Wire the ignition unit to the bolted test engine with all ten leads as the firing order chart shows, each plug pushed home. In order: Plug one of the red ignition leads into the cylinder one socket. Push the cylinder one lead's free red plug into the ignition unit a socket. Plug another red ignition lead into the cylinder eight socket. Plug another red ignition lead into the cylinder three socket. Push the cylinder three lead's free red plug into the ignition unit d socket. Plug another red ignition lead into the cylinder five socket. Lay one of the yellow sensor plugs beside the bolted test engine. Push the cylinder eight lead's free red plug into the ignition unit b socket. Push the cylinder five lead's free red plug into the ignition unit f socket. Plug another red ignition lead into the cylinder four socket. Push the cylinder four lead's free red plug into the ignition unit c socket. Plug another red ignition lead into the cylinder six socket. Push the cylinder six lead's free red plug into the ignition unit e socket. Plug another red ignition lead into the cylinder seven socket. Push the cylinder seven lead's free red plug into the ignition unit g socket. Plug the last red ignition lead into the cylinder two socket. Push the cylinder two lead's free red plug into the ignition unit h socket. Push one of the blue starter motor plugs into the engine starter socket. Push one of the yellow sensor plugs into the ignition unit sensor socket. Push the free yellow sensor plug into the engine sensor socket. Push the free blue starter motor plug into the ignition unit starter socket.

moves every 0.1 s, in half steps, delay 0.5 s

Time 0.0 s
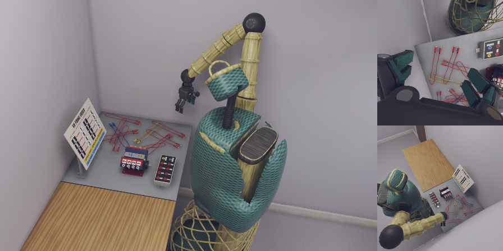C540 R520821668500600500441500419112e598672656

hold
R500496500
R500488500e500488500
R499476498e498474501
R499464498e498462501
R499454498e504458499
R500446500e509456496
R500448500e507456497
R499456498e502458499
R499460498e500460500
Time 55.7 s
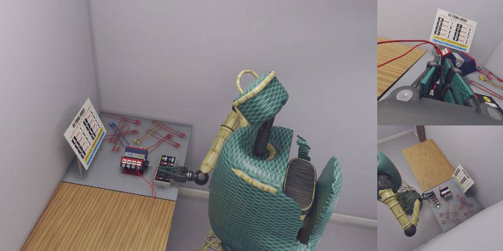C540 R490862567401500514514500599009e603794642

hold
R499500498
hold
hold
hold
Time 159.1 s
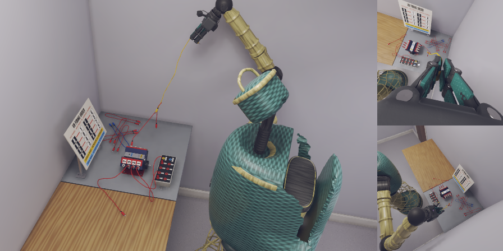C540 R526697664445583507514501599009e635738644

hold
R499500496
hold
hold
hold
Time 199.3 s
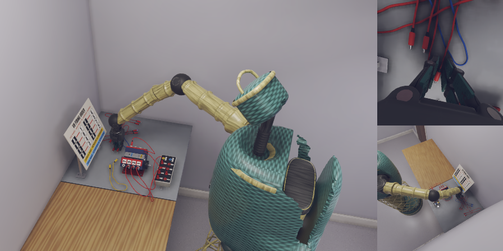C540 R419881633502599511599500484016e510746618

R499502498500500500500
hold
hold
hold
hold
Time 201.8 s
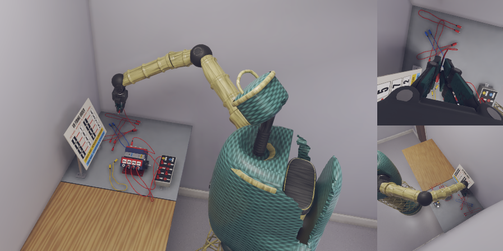C540 R422810650493596527598512482009e534701625

R498386490524500512500
R497392493516500507500
R499408496508500503500e520458479
R499424498e517468484
R500446500
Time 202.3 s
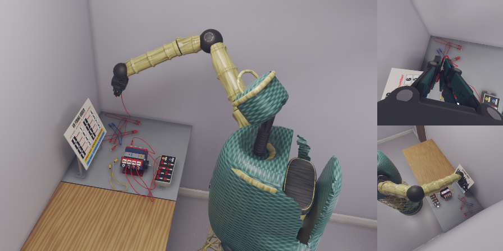C540 R421776645478582552594532488009e543678617

R500466500
R497484499
R497494499
hold
hold
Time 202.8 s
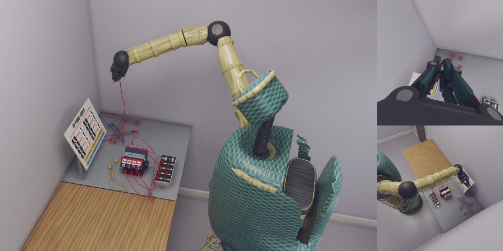C540 R421753644475578558593536491009e549667612

hold
hold
hold
hold
hold
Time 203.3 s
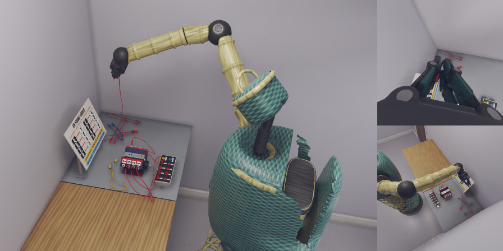C540 R421751645475578558593536491009e549667612

hold
R499486496
R495472493
R489450487
R483432485
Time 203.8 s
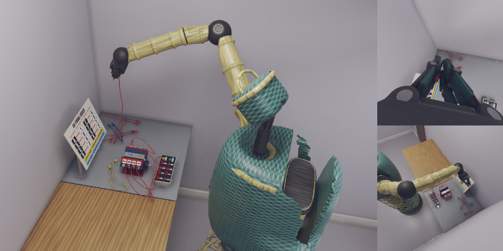C540 R421751644475578558593536491009e549667612

R480420482
R483424483
R485442489
R491464493
R495484498
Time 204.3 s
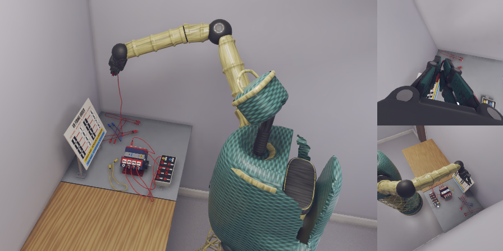C540 R418742643475578558593536491009e549664610

hold
hold
hold
hold
hold
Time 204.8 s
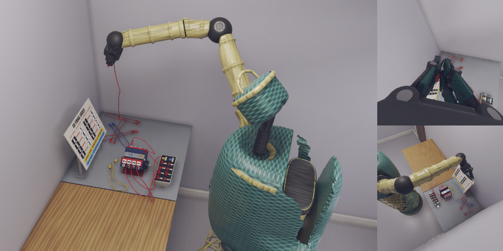C540 R415729640476578558593536491009e548661606

hold
hold
hold
hold
hold
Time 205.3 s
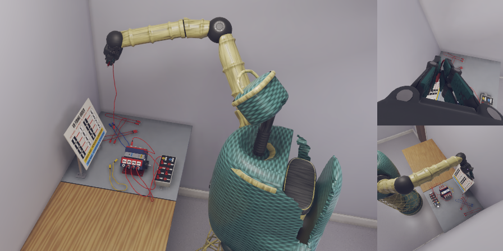C540 R415729640475578558593536491009e548661606

hold
hold
hold
hold
hold
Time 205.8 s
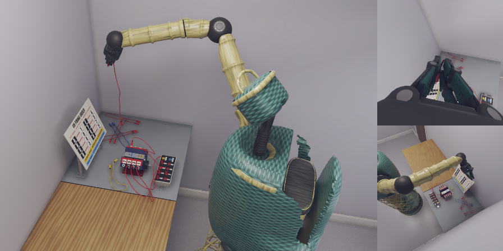C540 R415729640475578558593536491009e548661606

hold
hold
hold
hold
hold
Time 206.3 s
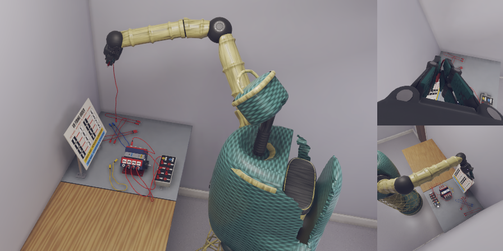C540 R415729640475578558593536491009e548661606

hold
hold
hold
hold
hold
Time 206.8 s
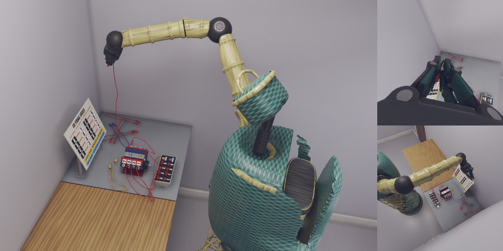C540 R415729640475578558593536491009e548661606

hold
hold
hold
hold
hold
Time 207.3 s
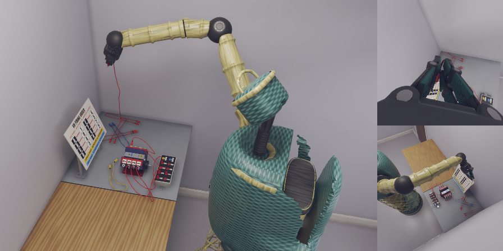C540 R415729640475578558593536491009e548661606

hold
hold
hold
hold
hold
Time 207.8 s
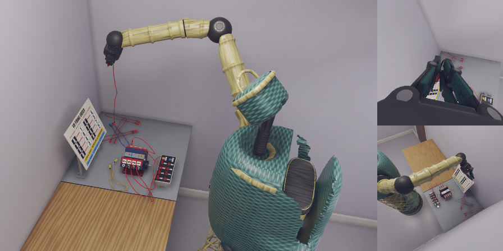C540 R415729640475578558593536491009e548661606

hold
hold
hold
hold
hold
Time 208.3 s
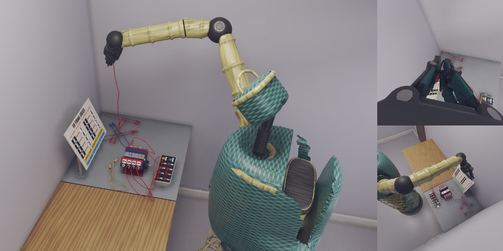C540 R415729640475578558593536491009e548661606

hold
hold
hold
hold
hold
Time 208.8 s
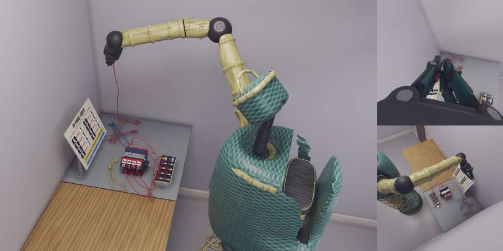C540 R415729640475578558593536491009e548661606

R502500499
R504500500
R507504502
R510506504501500497500
R518512508
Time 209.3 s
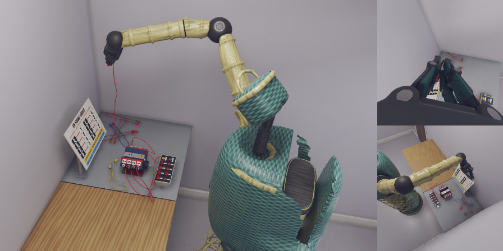C540 R415729640475578558593536491009e548661606

R526516511500502496500
R534518515500502496500
R541520516502502493500
R552526518501502491500
R560528521501502491500
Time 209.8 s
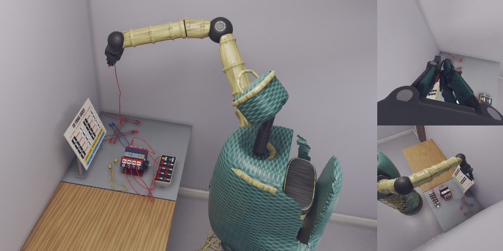C540 R418731642476578558593535491009e550661607

R569532522503502490500
R575536522502502488500
R581544520501502487500
R585550520502502484500
R586558517502504484500
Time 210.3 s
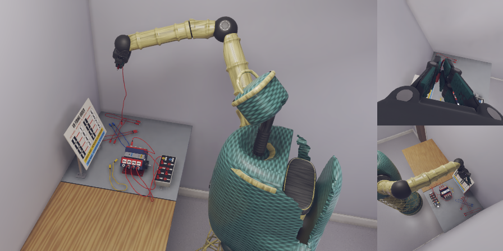C540 R430737647482578559595530490009e557662611

R583560514503504486500
R578564508503504486500
R572566502501502487500
R562566493501502487500
R551564488502502488500
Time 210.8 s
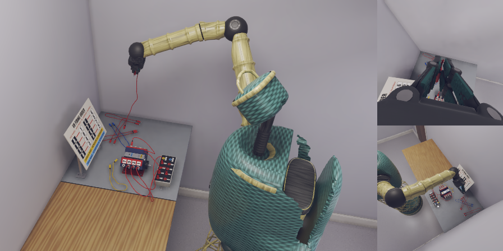C540 R452750653492579561598519489009e570663617

R539566480502502488500
R528570474503502490500
R512580465506502493500
R498590458507502495500
R484600448507502495500
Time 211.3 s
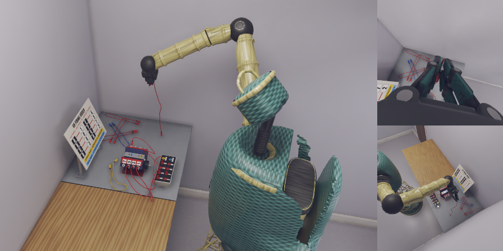C540 R470767653502578563599508487009e575666620

R473606444505502496500
R465608443504500499500
R461606445504500499500
R462606446
R462608448502498499500
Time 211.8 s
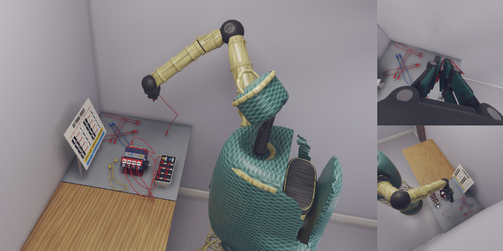C540 R472790643508574567599502485009e559670619

R464610454502498499500
R469610459502500499500
R477602468
R484592476
R492572484
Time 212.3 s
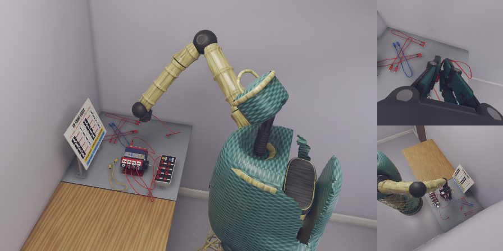C540 R462819629510571570599500485009e529685613

R497550488
R499530492
R500514494
R500506496
hold
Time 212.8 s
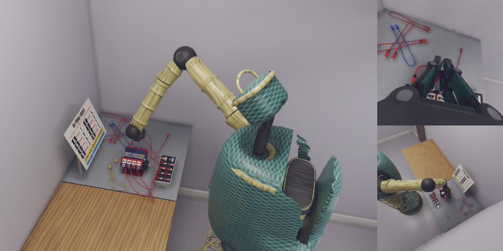C540 R456846621511570571599500485009e510704608

hold
hold
R500498500
hold
hold
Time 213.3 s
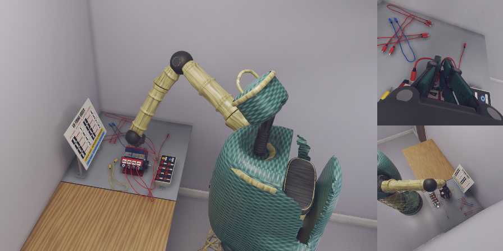C540 R456850620510570570599500485009e508708608

hold
R500502500502500499500
R502506499502498499500
R501508497
R500506496
R500506494
R499506492
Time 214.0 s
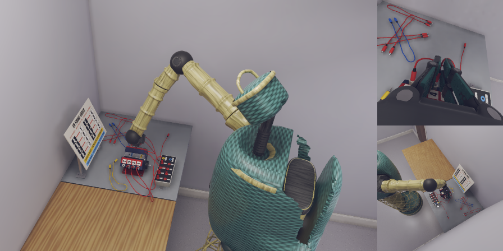C540 R456850620510570570599500485009e508708608

R498508490
R498510490
R499512487
R499512487
R499514486
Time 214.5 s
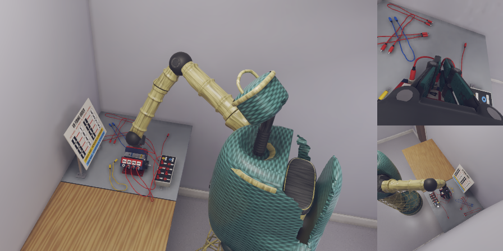C540 R456852619510570571599500486009e507709607

R499512487
R500500500500500500500
R500500500
hold
hold
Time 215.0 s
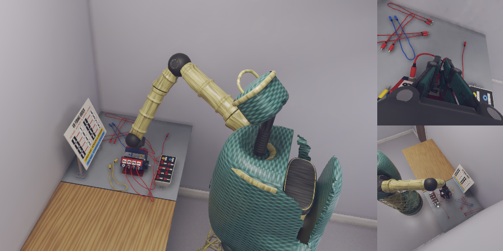C540 R456853618510569572599500486009e505710606

hold
hold
R499500498498500501510
R499500498498500501507
hold
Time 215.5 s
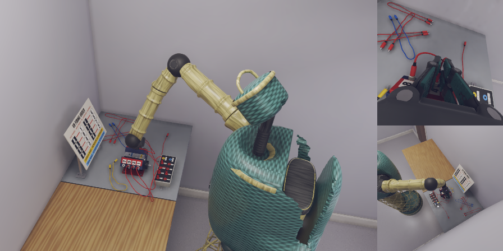C540 R456853618510569572599500486009e505710606

hold
hold
hold
hold
R500494496
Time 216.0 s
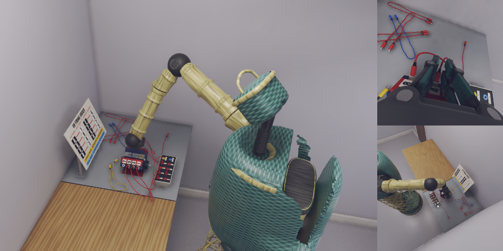C540 R456853618510570571599500486016e505710606

R499486492
R496472491499498498500
R493456494499496496500
R481436507493486488500
R472424522487476479500
R465424537481464469500
R467434547478454461504
R480450553477446459500
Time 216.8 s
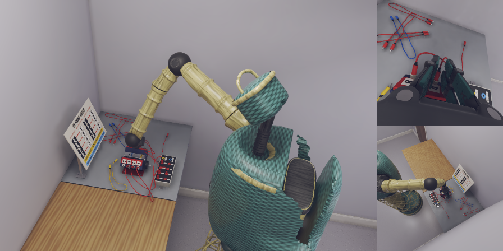C540 R456849616510570571599499487016e507706606

R500466554476442460509
R520482557476438460500
R534492558476436462505
R542500557475434465500
R541500555476434467505
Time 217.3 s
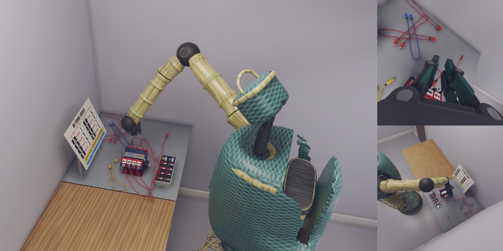C540 R448831625509578562595474519019e520694612

R540500553477434470500
R538500552479434474500
R540500551480434476504
R540500551480434478500
R540506551479432480505
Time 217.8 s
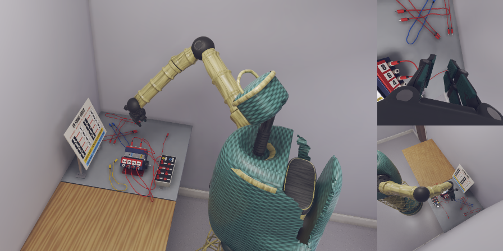C540 R455828640506588547554457573033e540694625

R544522545480432482500
R550542540481430484506
R556566534480426487500
R562584527480426488505
R566598521480426493500
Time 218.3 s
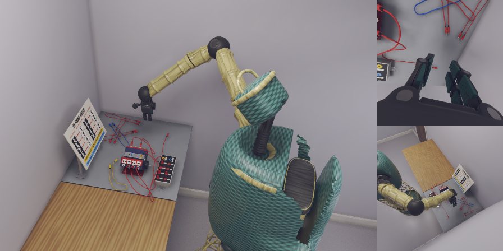C540 R466828654504595531491469595042e560700636

R563606518481428495504
R558606516484436498500
R548598513487446499500
R535584508490462502500
R521566505494476502500
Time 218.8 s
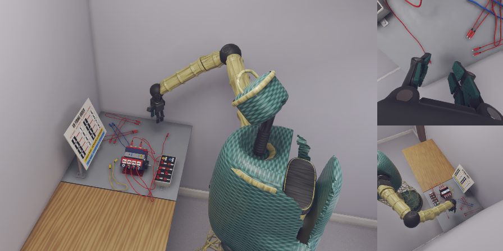C540 R481845664502599514430491571054e577716645

R511542500498488501500
R501522497500496500503
R500508496501500502503
hold
hold
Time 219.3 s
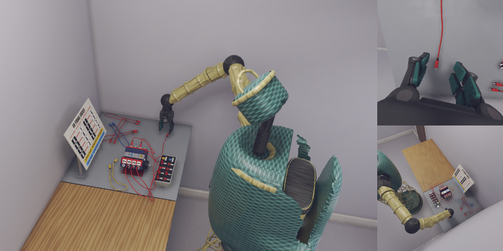C540 R494871667500600500405500531058e580732649

hold
hold
hold
hold
R499498498
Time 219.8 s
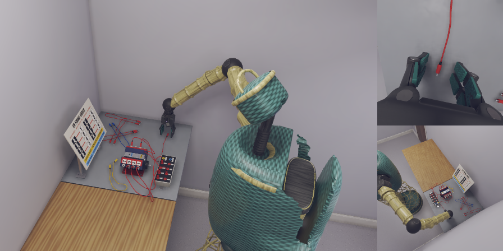C540 R495876667499600500404500528061e580734649

hold
hold
R500502496501498497465
R499508492501496497500
R498512490
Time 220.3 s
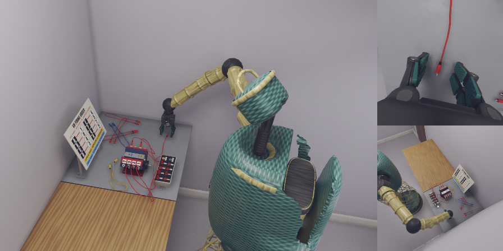C540 R495876668499600499404499528061e580734649

R498512490500496500500
R500514494
R501518497
R499518498
R499514498
